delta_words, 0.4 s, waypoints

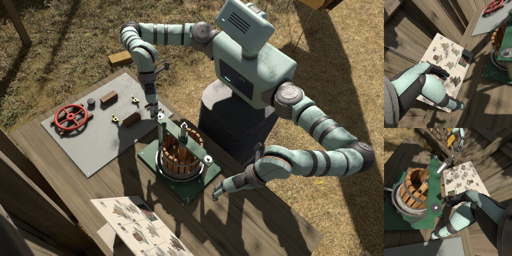R -77 824 623, 1 100 -2, 19 -2 -98, 73, tips 13 -3 105, 17 81 106, 3 85 105. L 173 784 295, 0 100 0, 95 0 31, 66, tips 13 0 105, 17 -79 106, 4 -79 105. Base. Camera 1042, 7 83 55, 100 -8 0

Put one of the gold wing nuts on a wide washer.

R left 63 down 30 away 32 cw 15 close 33t500517500i501483500m500480500 L away 1t500500500i500500500m500500500 B500500500
